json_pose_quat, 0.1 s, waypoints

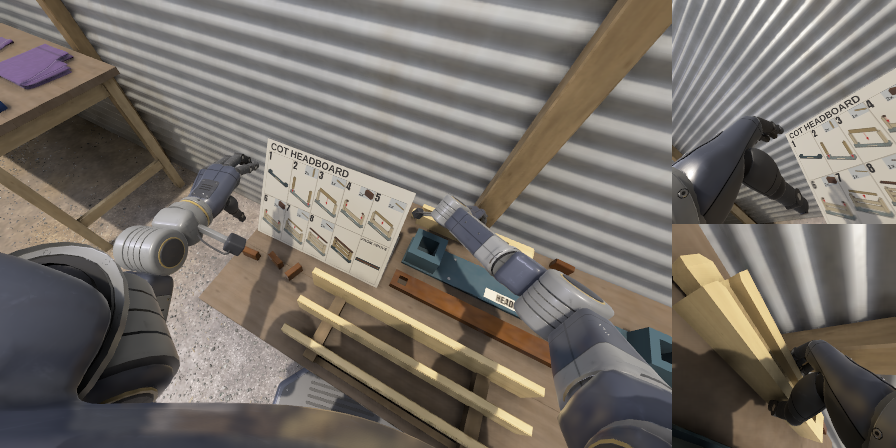R 633 -271 725, -13 -48 -87, 97 -25 -1, 43, tips 15 16 124, 20 74 125, 4 75 125, -13 75 122, -28 73 109. L 420 299 1003, 56 0 -83, -83 1 -56, 96, tips 15 12 123, 21 -106 124, 4 -106 125, -13 -107 122, -28 -104 102. Base. Camera 100 18 1449, 53 14 -83, 25 -97 0
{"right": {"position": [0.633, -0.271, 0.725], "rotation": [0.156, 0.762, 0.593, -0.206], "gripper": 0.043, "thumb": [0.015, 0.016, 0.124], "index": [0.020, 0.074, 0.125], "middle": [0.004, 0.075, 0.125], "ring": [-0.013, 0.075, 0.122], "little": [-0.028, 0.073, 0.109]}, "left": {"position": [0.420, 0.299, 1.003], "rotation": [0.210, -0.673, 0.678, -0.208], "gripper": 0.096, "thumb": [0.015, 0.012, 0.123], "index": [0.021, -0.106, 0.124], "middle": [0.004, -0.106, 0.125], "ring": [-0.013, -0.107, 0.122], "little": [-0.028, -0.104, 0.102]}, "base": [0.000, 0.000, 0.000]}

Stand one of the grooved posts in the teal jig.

{"right": {"position": [0.624, -0.260, 0.799], "rotation": [0.101, 0.778, 0.605, -0.135], "gripper": 0.028, "thumb": [0.021, 0.071, 0.099], "index": [0.021, 0.044, 0.115], "middle": [0.005, 0.054, 0.118], "ring": [-0.012, 0.067, 0.120], "little": [-0.027, 0.068, 0.109]}, "left": {"position": [0.421, 0.299, 1.003], "rotation": [0.210, -0.677, 0.675, -0.207]}, "base": [-0.001, 0.000, 0.000]}
